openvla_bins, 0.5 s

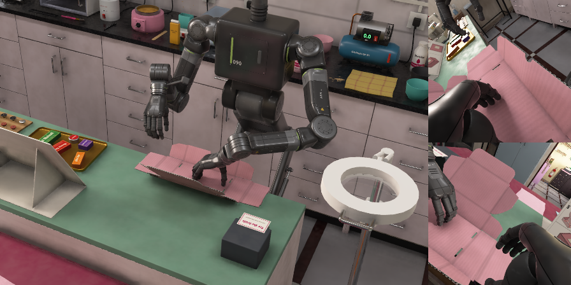R -188 -39 2049, 13 89 44, -26 45 -85, 51, tips 15 14 124, 21 80 125, 4 80 125, -12 80 121, -28 82 109. L -8 130 1984, -3 81 59, 88 30 -36, 78, tips 15 -1 125, 21 -96 125, 4 -94 124, -13 -97 121, -28 -97 106. Camera 2005, 5 -84 -54

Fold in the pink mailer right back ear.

82 174 78 137 135 128 139 128 128 128 128 128 128 128 128 128 128 128 128 128 128 128 128 128 128 128 128 128 222 128 128 128 128 128 128 128 128 128 128 128 128 128 128 128
